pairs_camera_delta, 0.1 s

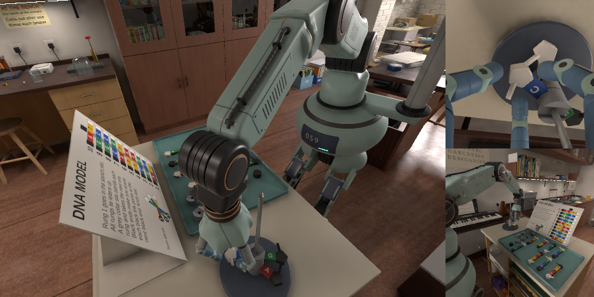R 17 215 443, 11 78 61, 98 -20 8, 38, tips 0 -27 146, 25 14 146, -23 13 146. Base. Camera 520, -5 -80 -60

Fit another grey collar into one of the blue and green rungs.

position x=-4 y=-17 z=+6 rotation rx=+0.1 ry=+3.3 rz=+3.1 grip=+7 thumb thumb_x=+0 thumb_y=-3 thumb_z=+0 index index_x=+2 index_y=+2 index_z=+0 middle middle_x=-3 middle_y=+2 middle_z=+0 | base forward=+0 left=+0 turn_left=+0.0
